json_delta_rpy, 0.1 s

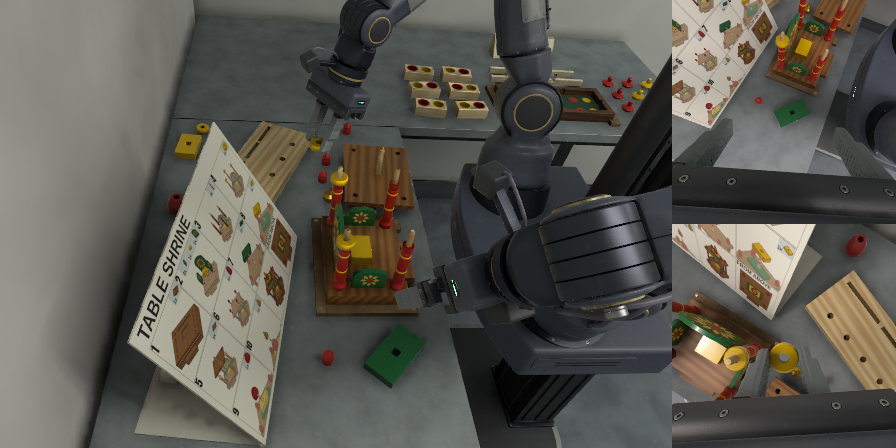R 458 -150 1004, 28 20 -94, 59 -81 1, 31. L 333 274 1125, 16 -50 -85, -95 -31 0, 110. Base. Camera 532 621 1587, -11 -69 -72, -99 6 10

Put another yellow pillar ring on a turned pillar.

{"right": {"position": {"x": -21.0, "y": 6.8, "z": 6.4}, "rotation": {"roll": 0.0, "pitch": 0.0, "yaw": 1.0}, "grip": 0.00}}
